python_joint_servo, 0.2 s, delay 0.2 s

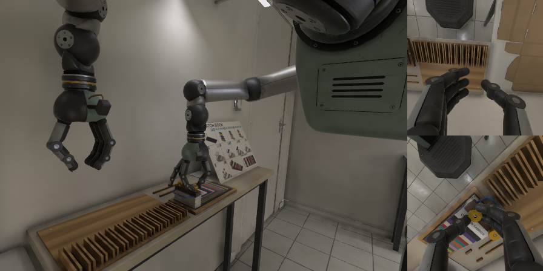R joints 78 12 -93 93 -85 -12 118, 462 3 904, -1 1 -100, 60 80 0, 15, tips 0 -16 144, 23 10 144, 0 17 146, -23 78 145. L joints 123 55 -128 112 -74 13 53, 484 334 1040, -1 0 -100, -1 100 0, 21, tips 0 20 144, 23 -19 147, 0 -19 147, -23 -18 146. Torso joints 803. Base. Camera 28 496 1166, 63 -77 -14, -77 -64 5
right.servo_j([1.361, 0.206, -1.620, 1.627, -1.481, -0.201, 2.058])
right.gripper.move(0.015)
right.move_thumb(0.000, -0.016, 0.144)
right.move_index(0.023, 0.010, 0.144)
right.move_middle(0.000, 0.017, 0.146)
right.move_ring(-0.023, 0.078, 0.145)
left.servo_j([2.144, 0.961, -2.236, 1.949, -1.289, 0.233, 0.925])
left.gripper.move(0.021)
left.move_thumb(0.000, 0.020, 0.144)
left.move_index(0.023, -0.019, 0.147)
left.move_middle(0.000, -0.019, 0.147)
left.move_ring(-0.023, -0.018, 0.146)
torso.move(0.803)
base.move(0.000, 0.000, 0.000)

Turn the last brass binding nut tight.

right.servo_j([1.408, 0.203, -1.681, 1.642, -1.430, -0.166, 2.044])
right.gripper.move(0.018)
right.move_thumb(0.000, -0.017, 0.144)
right.move_index(0.023, 0.012, 0.144)
right.move_middle(0.000, 0.018, 0.146)
right.move_ring(-0.023, 0.077, 0.145)
left.gripper.move(0.022)
